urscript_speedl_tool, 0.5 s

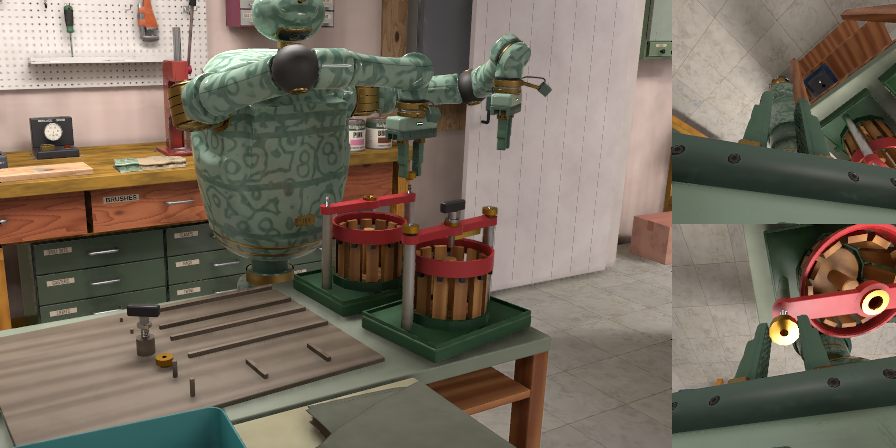R 166 308 1584, 0 100 -1, -78 0 -62, 29. L 401 269 1731, 0 100 1, -45 0 -89, 24. Base. Camera 570, 0 26 96, 100 -1 0

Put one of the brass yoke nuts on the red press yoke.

speedl(in_tool([-0.001, -0.002, 0.026, 0.00, 0.00, 0.00]), a=5) # right
rq_move(211) # right
speedl(in_tool([0.000, 0.000, 0.000, 0.00, 0.00, 0.00]), a=5) # left
rq_move(200) # left
set_base([0.000, 0.000, 0.000])
